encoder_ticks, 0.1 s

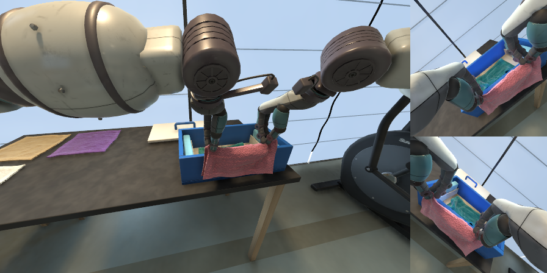R joints 17 110 38 132 87 -63 50, 609 -291 186, 0 -1 -100, 99 15 0, 0, tips 21 57 149, 32 66 153, 6 68 153. L joints 143 23 -82 121 73 -93 87, 612 -111 188, 0 0 -100, -99 17 0, 0, tips 22 -51 152, 29 -72 154, 6 -69 152. Torso joints 251. Base. Head -11 29. Camera 276 -18 406, 86 -17 -48, -20 -98 0
2242,3304,2477,3546,3036,1330,2615,0,21,57,149,32,66,153,6,68,153,3677,2314,1112,3425,2873,988,3042,0,22,-51,152,29,-72,154,6,-69,152,251,0,0,2048,1918,2373

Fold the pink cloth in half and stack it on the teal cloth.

2242,3304,2477,3546,3036,1330,2615,0,25,77,140,29,51,146,6,62,149,3677,2314,1112,3425,2873,987,3042,0,25,-78,140,29,-51,146,6,-63,149,251,0,0,2048,1917,2373
